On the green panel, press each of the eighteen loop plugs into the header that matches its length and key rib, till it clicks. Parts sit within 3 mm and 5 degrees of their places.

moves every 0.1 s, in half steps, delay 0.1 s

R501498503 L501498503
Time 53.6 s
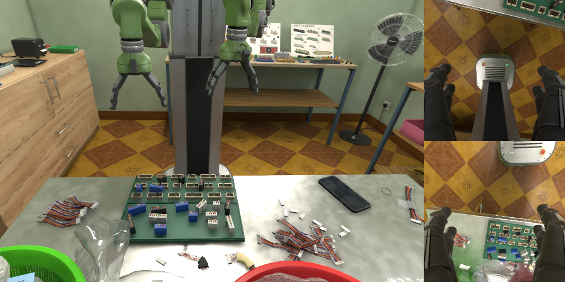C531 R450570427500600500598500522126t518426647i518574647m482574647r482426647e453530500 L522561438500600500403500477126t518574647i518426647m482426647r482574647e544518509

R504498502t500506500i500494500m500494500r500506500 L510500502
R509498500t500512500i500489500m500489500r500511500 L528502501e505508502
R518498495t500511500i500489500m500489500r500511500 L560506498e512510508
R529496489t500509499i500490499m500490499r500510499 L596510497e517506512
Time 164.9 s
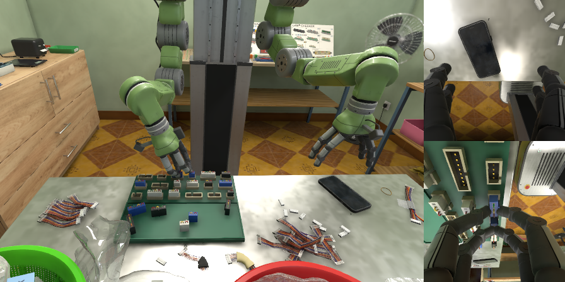C531 R486609395540592503494499600005t519489645i518510645m482504646r482495646e468566469 L598592390500600500400500496126t518574647i518426647m482426647r482574647e575543463

Rt500507497i500489496m500489495r500511495
Rt500499500i500501500m500501500r500499500
R499496502t500499500
Rt500499499i500501499m500501499r500499499
Rt500499499i500502499m500501499r500499499
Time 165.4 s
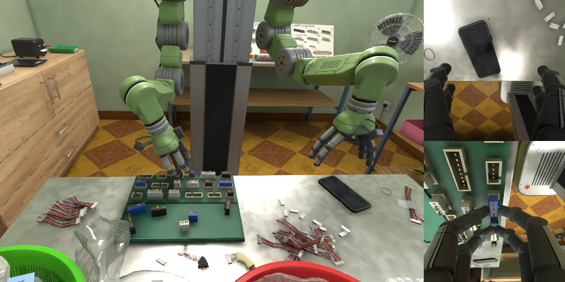C531 R486609395540592503494499600010t519487646i518513646m482507646r482493646e468566468 L598592390500600500400500496126t518574647i518426647m482426647r482574647e575543463

Rt500497500i500503500m500503500r500497500
hold
R499498502m500506501r500494501
R499490502m500507501r500493501
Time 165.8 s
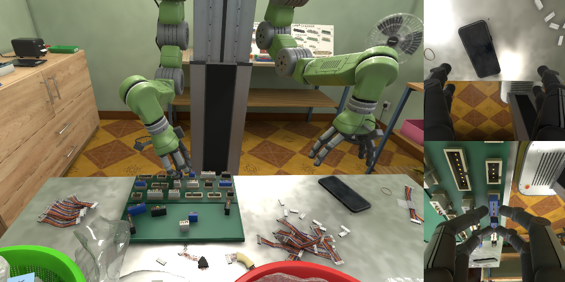C531 R486609395540592503494499600015t519484645i518515646m482509646r482490646e468566468 L598592390500600500400500496126t518574647i518426647m482426647r482574647e575543463

R498480499500502500500t500499501i500502501m500508500r500493500
R492474488500510500500
R486474472500520500500t500499501i500502501m500503500
R471482443500540500500
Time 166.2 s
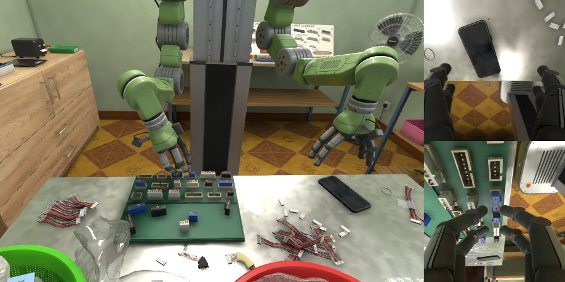C531 R485604392540592500501499600019t519483646i518517647m482518646r482483646e468565466 L598592390500600500400500496126t518574647i518426647m482426647r482574647e575543463

R458494418500558500500i500501500
R450498406498566499500
R449498403498568499500
R449498403497570501500
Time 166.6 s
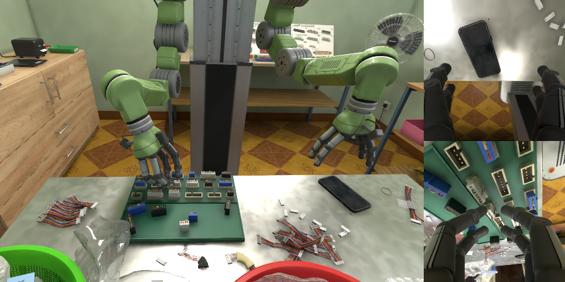C531 R475604372537591484544499590020t519482647i518518647m482518647r482482646e465565457 L598592390500600500400500496126t518574647i518426647m482426647r482574647e575543463

R448498405497570501500
R448498405497570501500
R448498409497568501500
R461498430497552501500
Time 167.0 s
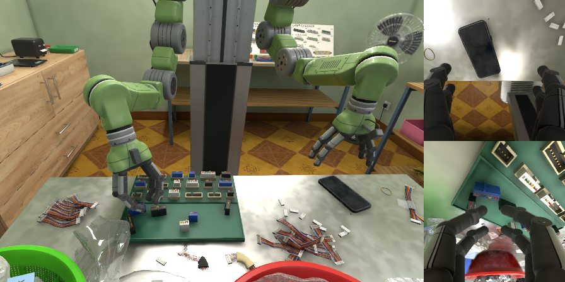C531 R464604352524592468581499558020t519482647i518518647m482518647r482482646e463562446 L598592390500600500400500496126t518574647i518426647m482426647r482574647e575543463

R476500456497532503500
R490502483497516503500
R497500497497506501500
hold
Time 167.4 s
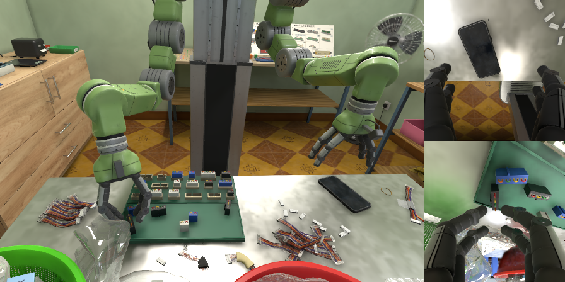C531 R461604346519591464589500545020t519482647i518518647m482518647r482482646e462560443 L598592390500600500400500496126t518574647i518426647m482426647r482574647e575543463

hold
R501514503
R501526503
R501526503
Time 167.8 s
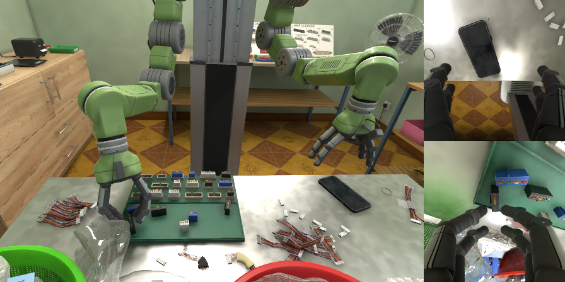C531 R461607346518591464589500545020t519482647i518518647m482518647r482482646e463561444 L598592390500600500400500496126t518574647i518426647m482426647r482574647e575543463

R501516503t500503500i500497500m500497500r500502500
Rt500505500i500495500m500495500r500504500
R499502502t500505500i500495500m500495500
Rt500505500i500495500m500495500r500504500
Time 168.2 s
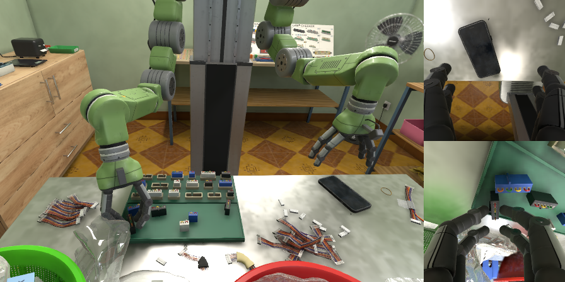C531 R461609346519591463589500545013t519486647i518515647m482515647r482485646e463561444 L598592390500600500400500496126t518574647i518426647m482426647r482574647e575543463

Rt499500500i500499500m500495500r500504501
Rm500495500r500504500
Rt500500499i500500499m500495500r500505500
Rm500495500r500505500
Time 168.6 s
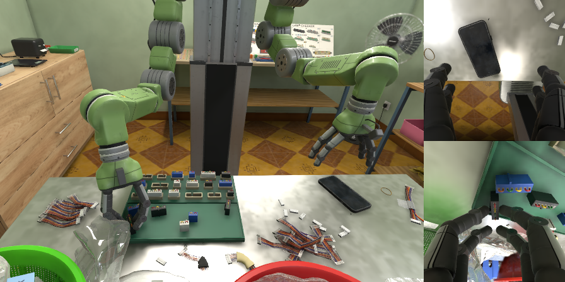C531 R461609346518591463589500545013t518486647i518515647m482508647r482490647e463561444 L598592390500600500400500496126t518574647i518426647m482426647r482574647e575543463

Rm500496500r500505500
Ri500499500m500499500r500501500
Rt500511495i500483493m500485491r500515492
Rt500522490i500469484m500471481r500529482
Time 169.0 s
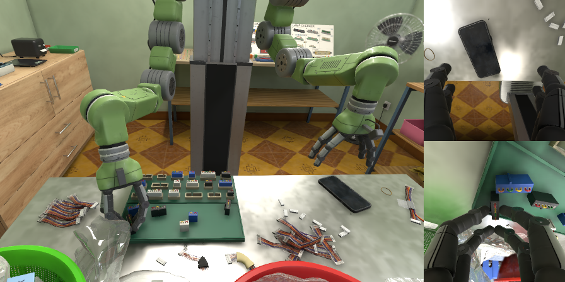C531 R461609346518591463589500545011t519487646i518513646m482505646r482493646e463561444 L598592390500600500400500496126t518574647i518426647m482426647r482574647e575543463

R501496503t500528484i500462475m500463472r500537473
R499482502m500464474r500536474
R501468503500502500500i500462476
R501458507500512500500
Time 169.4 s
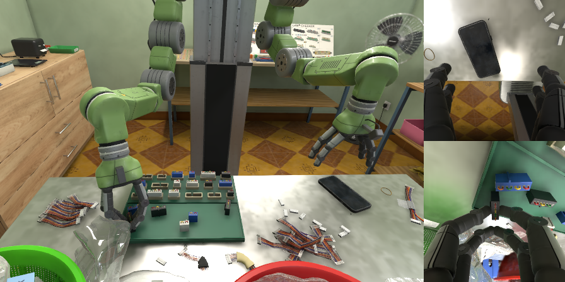C531 R461606346518591463589500545008t519489646i518513646m482504645r482494645e463561444 L598592390500600500400500496126t518574647i518426647m482426647r482574647e575543463

R503458517500524500500
R506472531500548500500
R509490543500570500500
R510498551500580500500
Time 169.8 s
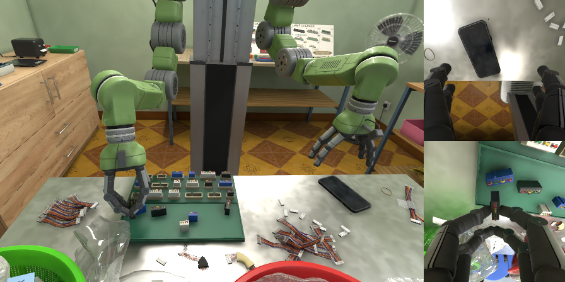C531 R462601351505591459599500514008t519489646i518513646m482504645r482494645e466564451 L598592390500600500400500496126t518574647i518426647m482426647r482574647e575543463

R510500552500582500500
R510500552501584498500
R510500552501584498500
R509500554502582501500
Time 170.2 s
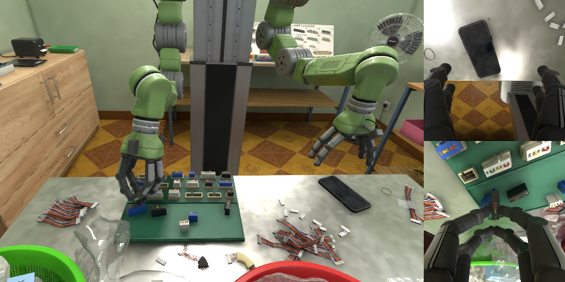C531 R463600362482591463589499455008t519489645i518513646m482504645r482494645e471566459 L598592390500600500400500496126t518574647i518426647m482426647r482574647e575543463

R511500555502582501500
R512500556502584501500
R512502558502584501500
R512514558500582500500
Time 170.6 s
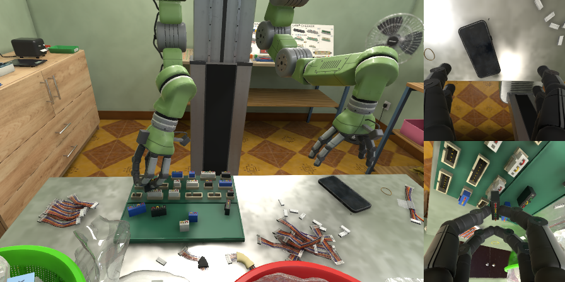C531 R464601375464591480548499412008t519489645i518513646m482504645r482494645e474566460 L598592390500600500400500496126t518574647i518426647m482426647r482574647e575543463

R513526554501580498500
R512526542503562499500
R508518527503538499500
R502510514502518501500
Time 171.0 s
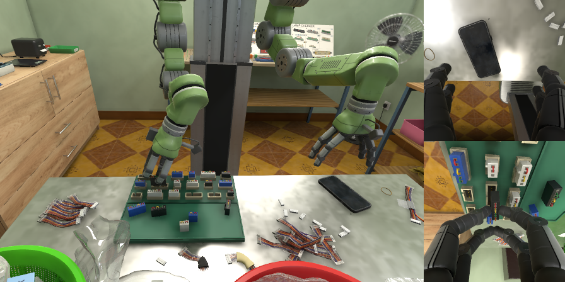C531 R467605384459591497506499400008t519489645i518513646m482504645r482494645e475566459 L598592390500600500400500496126t518574647i518426647m482426647r482574647e575543463

hold
hold
R499500502501500498500
hold
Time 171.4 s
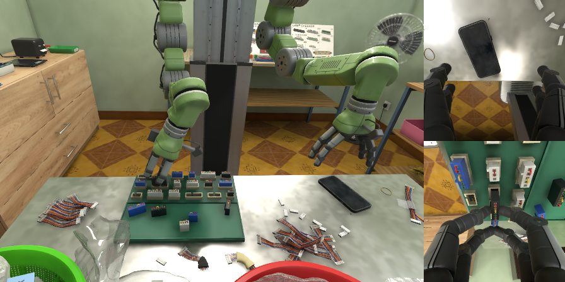C531 R467606384459591499503500400008t519489645i518513646m482504645r482494645e475566459 L598592390500600500400500496126t518574647i518426647m482426647r482574647e575543463

hold
R501500503499498502500
R501504503498498504500
R498508504
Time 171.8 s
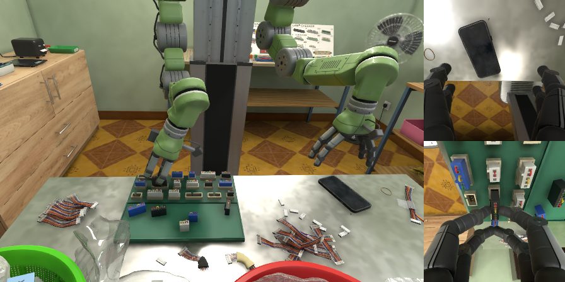C531 R467607384458591498504500400008t519489645i518513646m482504645r482494645e475566459 L598592390500600500400500496126t518574647i518426647m482426647r482574647e575543463

R498512504497500501500
R497516503
R497520503
R495526502
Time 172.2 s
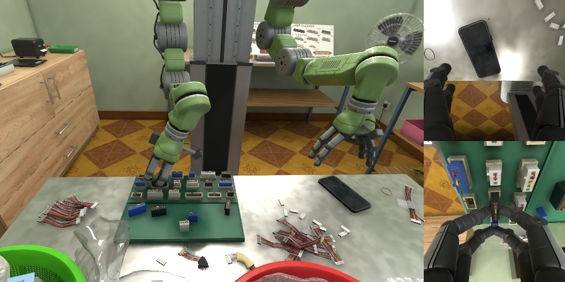C531 R467608384458591497504498400008t519489645i518513646m482504645r482494645e475567460 L598592390500600500400500496126t518574647i518426647m482426647r482574647e575543463

R495530502
R494528504
R494518504
R498506505
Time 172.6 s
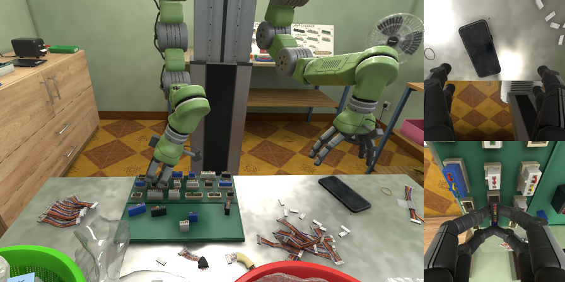C531 R467610384458591496504498400007t518488645i518512645m482504645r482494645e475567460 L598592391500600500400500496126t518574647i518426647m482426647r482574647e575543463

R500492504
R501492503
hold
hold
